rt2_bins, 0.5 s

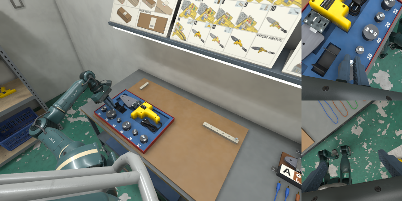R 381 -292 1159, 0 0 -100, 0 -100 0, 110. L 211 597 928, 32 -35 -88, -74 -67 0, 8. Base. Camera 152 -43 1561, 30 64 -71, 89 -46 -4

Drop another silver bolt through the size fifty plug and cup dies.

0 128 128 128 128 128 128 0 111 143 114 128 128 128 255 128 128 128
